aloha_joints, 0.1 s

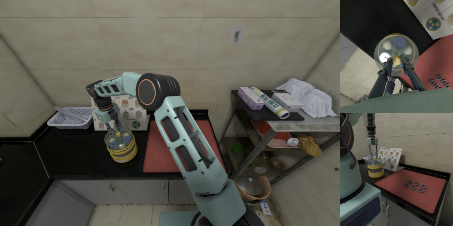R joints -28 52 30 66 -25 69 -1, 482 431 208, -1 -1 -100, 85 -52 0, 29. Torso joints 384. Base. Camera 5 133 764, 75 -2 -66, -2 -100 0
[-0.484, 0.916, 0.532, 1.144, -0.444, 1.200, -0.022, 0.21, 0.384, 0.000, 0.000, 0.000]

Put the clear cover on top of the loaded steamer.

[-0.485, 0.925, 0.527, 1.155, -0.448, 1.179, -0.019, 0.00, 0.384, 0.000, 0.000, 0.000]
